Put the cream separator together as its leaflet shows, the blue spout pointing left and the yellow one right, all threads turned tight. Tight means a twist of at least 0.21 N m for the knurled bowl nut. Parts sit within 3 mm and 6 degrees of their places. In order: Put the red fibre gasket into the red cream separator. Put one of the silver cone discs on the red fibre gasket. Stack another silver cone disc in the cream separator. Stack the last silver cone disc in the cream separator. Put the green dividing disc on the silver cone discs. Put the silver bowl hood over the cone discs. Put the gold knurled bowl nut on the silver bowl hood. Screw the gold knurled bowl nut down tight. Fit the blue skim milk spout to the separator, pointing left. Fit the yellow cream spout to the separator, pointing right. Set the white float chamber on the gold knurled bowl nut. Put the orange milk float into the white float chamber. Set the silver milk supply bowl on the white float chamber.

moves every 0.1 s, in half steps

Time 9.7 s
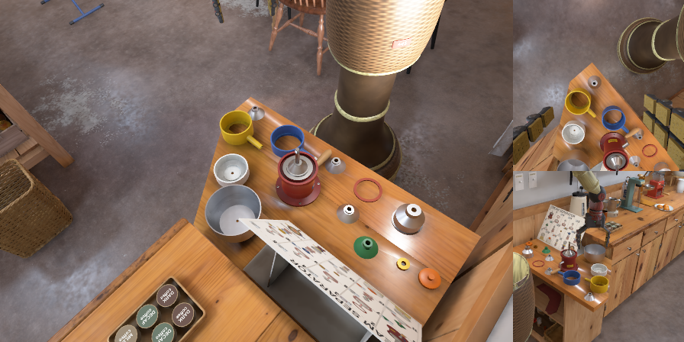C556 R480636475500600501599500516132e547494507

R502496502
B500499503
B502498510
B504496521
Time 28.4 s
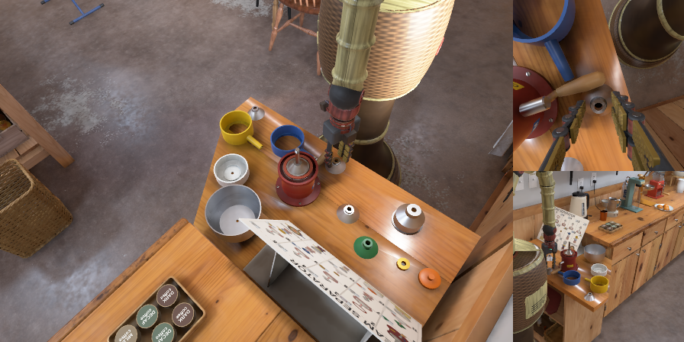C556 R541717403500600501586499550043e550545421

hold
hold
R500498502498500500474
hold
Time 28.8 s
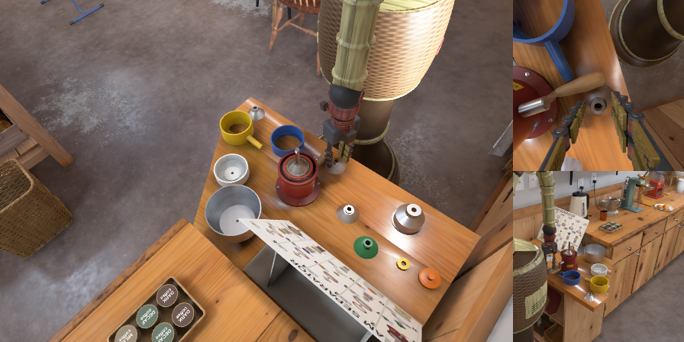C556 R541717404500600500586500550043e550546421

hold
hold
hold
hold
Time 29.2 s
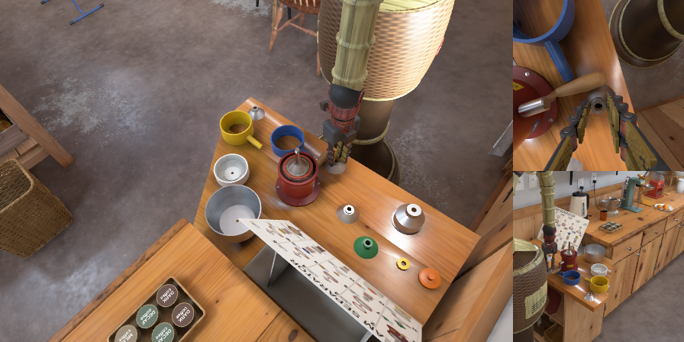C556 R541717403500600500586500550027e550546421

hold
hold
R500498502
R500498502500500500494
R504496498
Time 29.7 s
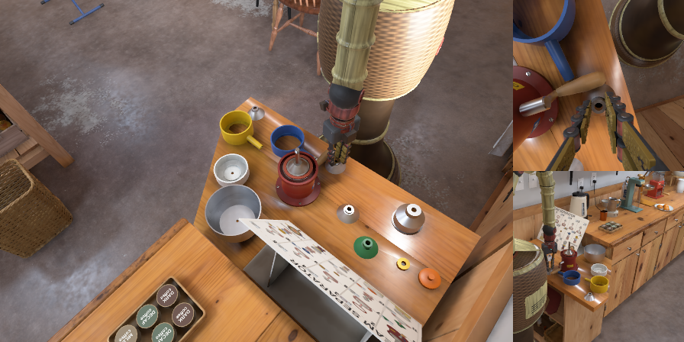C556 R541717403500600500586500550022e550545421

R512490492
R512476490
R506456494
R500434498
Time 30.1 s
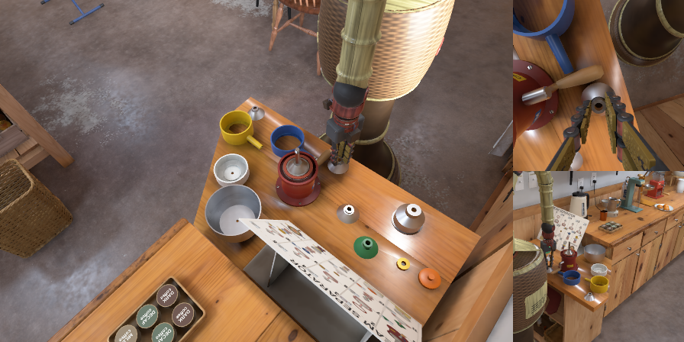C556 R543713401500600500586500550022e552541421

R494412500
R490400498
R486396494
R480398492
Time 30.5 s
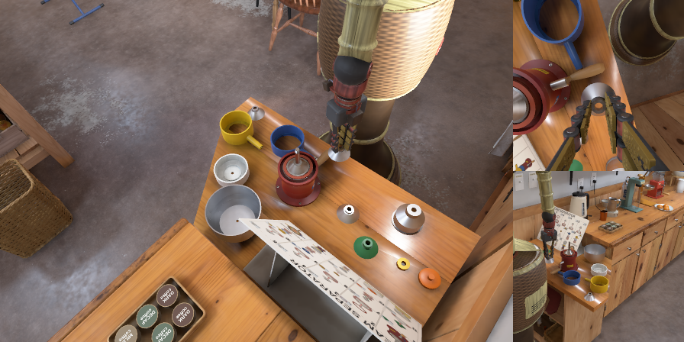C556 R541693401500600499586501550022e556525430

R472400488
R462404485
R454408479
R444416475
